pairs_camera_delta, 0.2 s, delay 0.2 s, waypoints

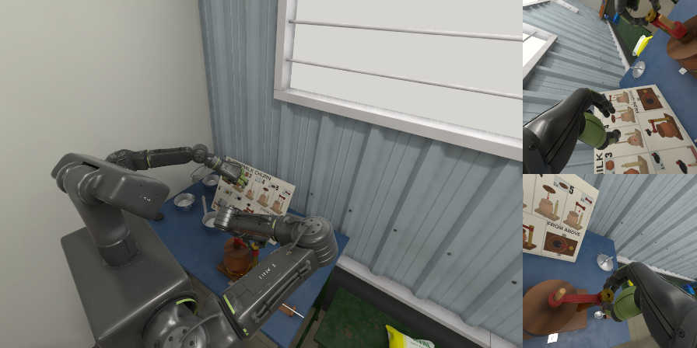R -22 261 914, -2 81 59, 90 -24 37, 21, tips 15 28 124, 24 64 125, 6 64 126, -10 43 56, -22 41 51. L -100 45 1107, 31 49 81, -88 -18 44, 32, tips 15 -23 124, 23 -70 125, 7 -70 126, -10 -40 66, -22 -39 60. Base. Camera 961, 2 -81 -58

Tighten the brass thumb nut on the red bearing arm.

R: position x=-1 y=-1 z=-1 rotation rx=-0.9 ry=+19.5 rz=+13.7 grip=-14 thumb thumb_x=+4 thumb_y=+20 thumb_z=-6 index index_x=-2 index_y=-9 index_z=-3 middle middle_x=+0 middle_y=-11 middle_z=-4 ring ring_x=+0 ring_y=+0 ring_z=+0 little little_x=+1 little_y=-1 little_z=+1 | L: position x=+0 y=+1 z=+0 rotation rx=-0.3 ry=+0.4 rz=+0.7 grip=+1 thumb thumb_x=+0 thumb_y=+1 thumb_z=+0 index index_x=+0 index_y=+0 index_z=+0 middle middle_x=+0 middle_y=-1 middle_z=+0 ring ring_x=+0 ring_y=-1 ring_z=-1 little little_x=+1 little_y=-1 little_z=-1 | base forward=+0 left=+0 turn_left=+0.0
